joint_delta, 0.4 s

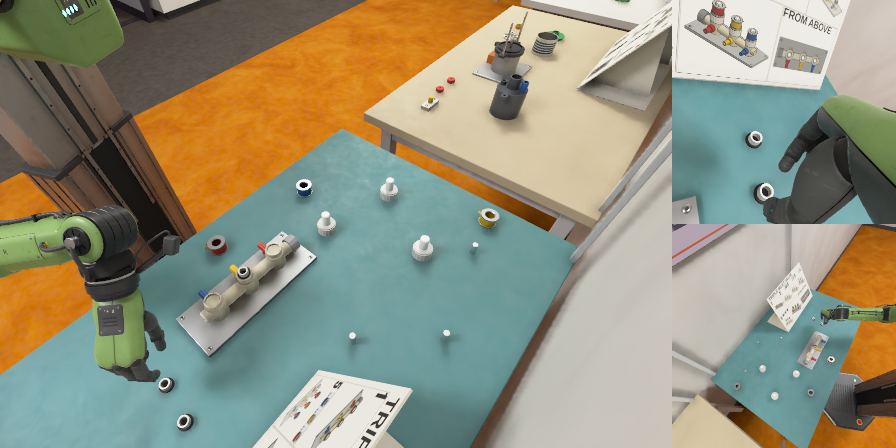R joints -8 36 116 -96 77, 390 -400 79, 0 1 -100, 39 -92 -1, 16, tips 15 25 124, 15 69 125, 6 44 74, -10 40 66. Torso joints 814. Base. Camera 741 -488 641, -22 59 -77, 95 31 -4

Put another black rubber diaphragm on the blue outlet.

R495510449528542500t500500500i499500500m500500500r500500500 B500500500
